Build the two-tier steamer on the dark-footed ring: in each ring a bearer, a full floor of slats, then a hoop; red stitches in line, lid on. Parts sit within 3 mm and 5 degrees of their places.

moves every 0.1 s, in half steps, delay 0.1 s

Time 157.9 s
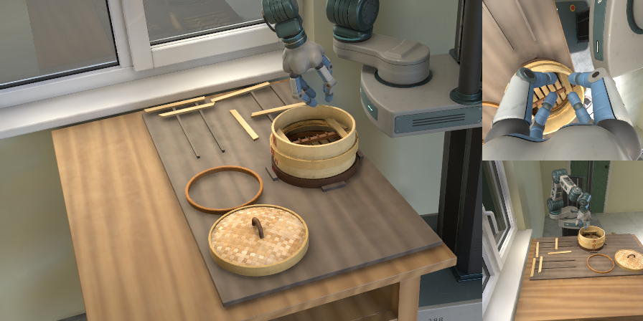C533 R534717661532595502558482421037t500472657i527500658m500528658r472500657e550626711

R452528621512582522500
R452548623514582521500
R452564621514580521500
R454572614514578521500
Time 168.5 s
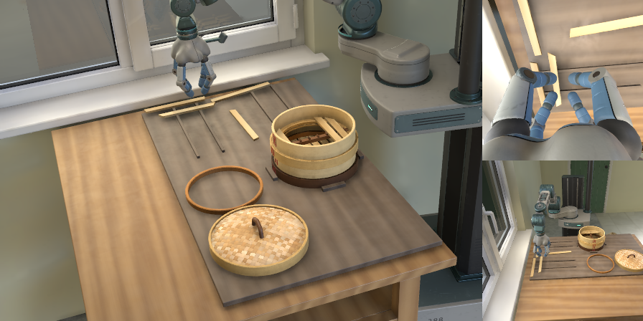C533 R450736717502600500448501415037t500472657i528500657m500528657r473500658e517648725

R489510505
R496504499
hold
hold
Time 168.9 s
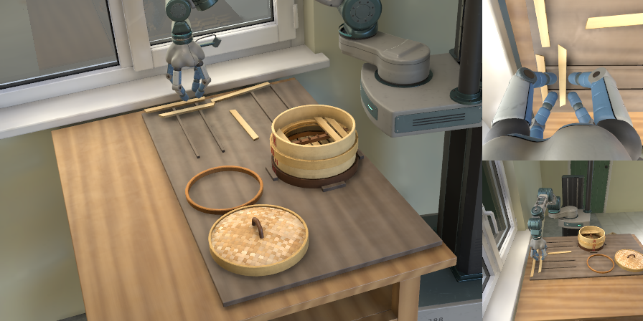C533 R447739720500600500453500412037t500472657i528500657m500528657r473500658e515652726

hold
R493506498
R487512497
R484524494
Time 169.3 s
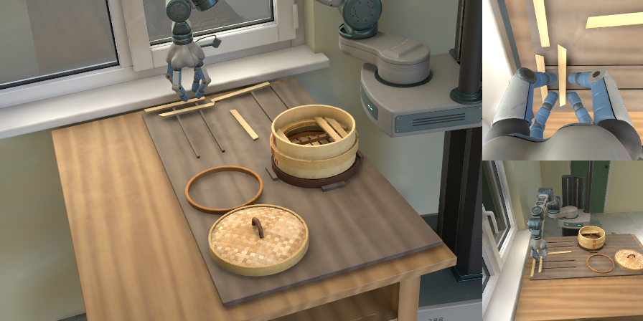C533 R446739720500600500452500412037t500472657i528500657m500528657r473500658e515652726

R484536494
R489542497
R496542499
R500530500
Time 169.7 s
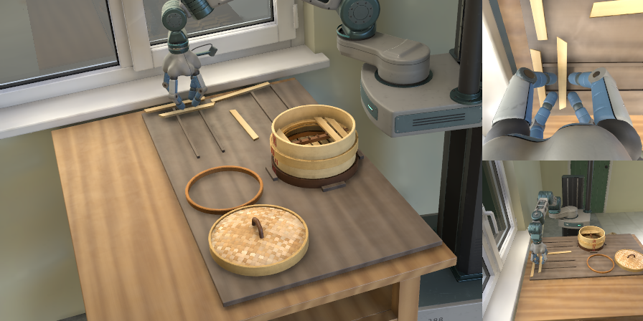C533 R443746719500600500452500412037t500472657i528500657m500528657r473500658e510656725

R502516499
R500506500
hold
hold
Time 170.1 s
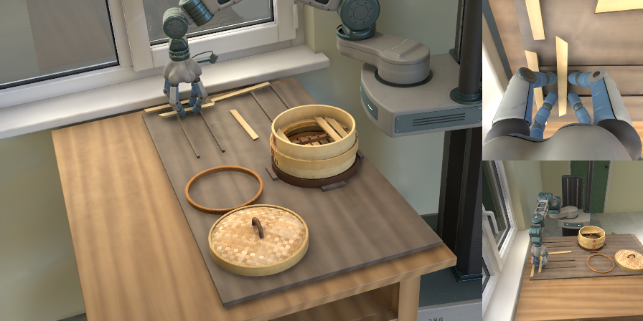C533 R443751719500600500452500412037t500472657i528500657m500528657r473500658e510658724

hold
Rt500504500i495500500m500495500r505500500
hold
Rt500505500m500495500r505500500
Rt500505500i495500500m500495500r506500500
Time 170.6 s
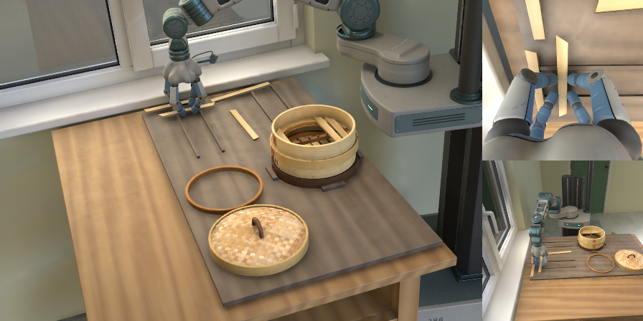C533 R443751719500600500452500412029t500476657i524500657m500524658r476500658e510658724

Rt500501500i499500500m500499500r501500500
Rt500502498i495500497m500494497r506500497
Rt500505497i491500495m500489495r510500495
Rt500504498i493500497m500492496r508500496
hold
Rt500501500i496500499m500496498r505500498
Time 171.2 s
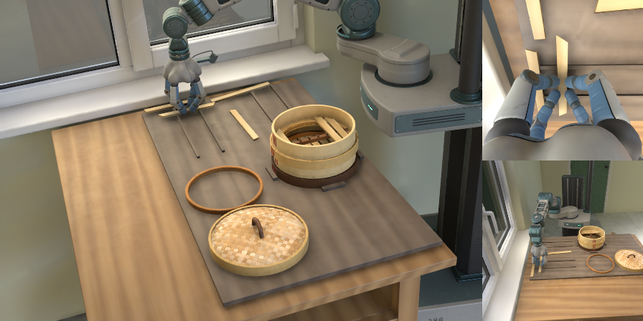C533 R443750719500600500452500412019t500480655i518500655m500519656r482500656e510658724

Rt500502500m500495498r506500498
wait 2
R502498499t500501499
R503490497
R513466488498506501500
R528438472498516501500
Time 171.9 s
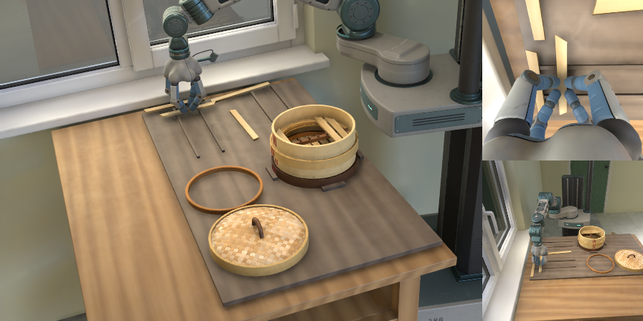C533 R444749719500600500452500412019t500481656i518500655m500518656r482500656e510657724

R550412447497528503500
R569400426495540503500
R584396411492548502500
R593402405490552503500e592434490
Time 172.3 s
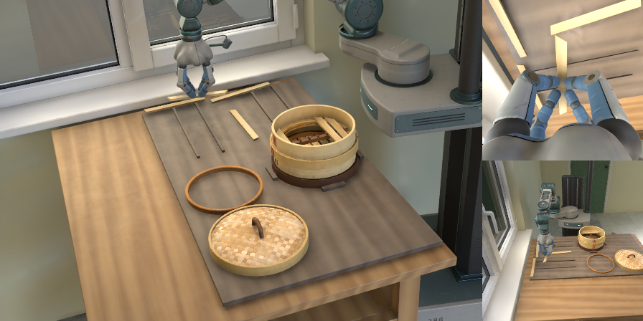C533 R455730706497600497433496426019t500481656i518500655m500518656r482500656e522644722

R594424402490554503500
R596448402490554503500
R593474400490554503500
R595490400490554503500
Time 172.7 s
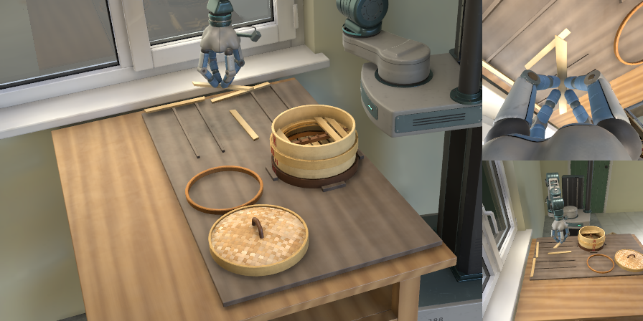C533 R474716685491599493410489458019t500481656i518500655m500518656r482500656e541631720

R596498402490552503500
R593500400490552503500
R593500400490554503500
R594500402490554503500
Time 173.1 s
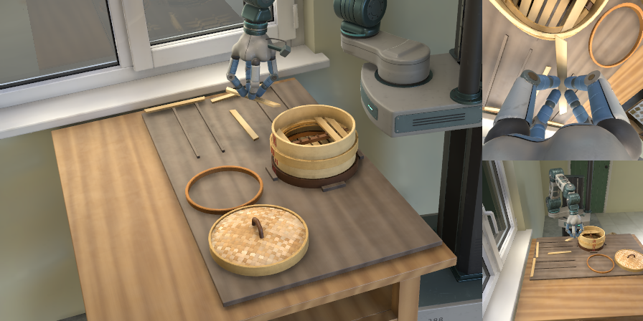C533 R494715664485598491401485496019t500481656i518500655m500518656r482500656e553626716

R592500403490554503500
R589502406492552502500e518506460
R578508419492544502500
R561514436494534502500
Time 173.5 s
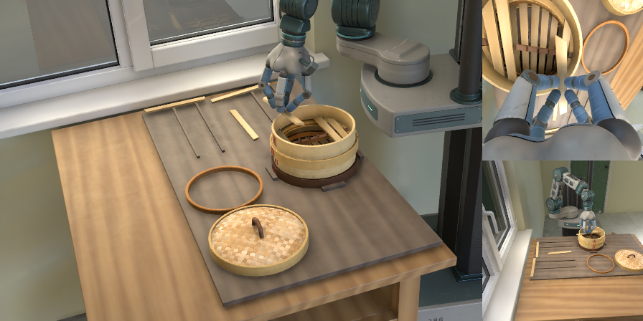C533 R513716644479598492407483534019t500481656i518500655m500518656r482500656e558625709

R537516459496522501500
R519516478498512501500
R509510494
hold
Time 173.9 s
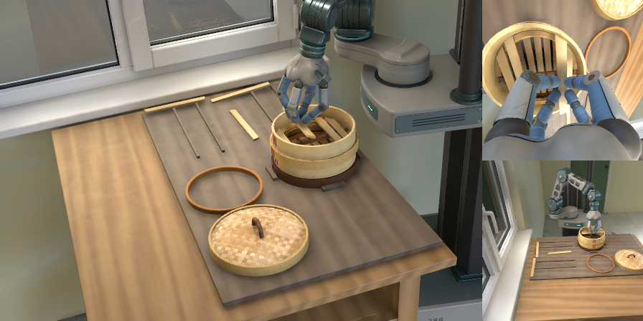C533 R520719636477597493414483548019t500481656i518500655m500518656r482500656e559627702

hold
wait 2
R500502500
R500506500500502500500
R500516500
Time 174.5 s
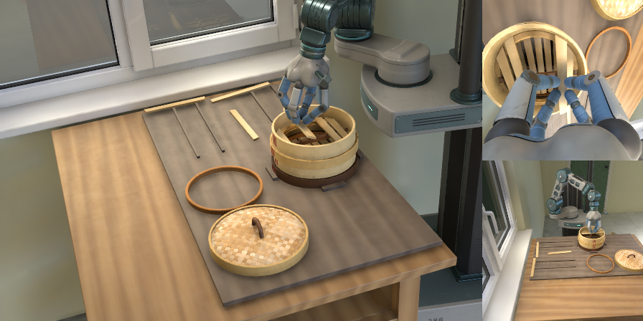C533 R520719636477597493414483547019t500481656i518500655m500518656r482500656e559627702

R498526499500502500500
R496534499500502500500
R491540498
R491536498
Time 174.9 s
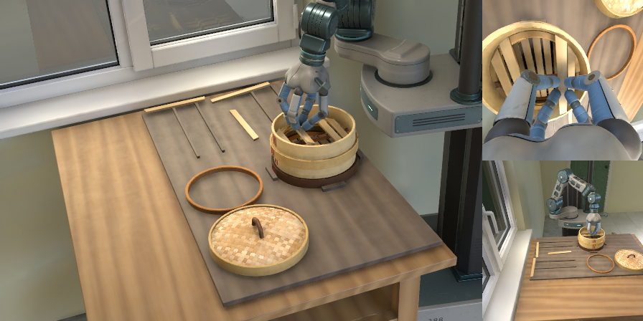C533 R520724636477597493414483549019t500481656i518500655m500518656r482500656e558628699

R496530499
R498520499
R500510500
R500504500
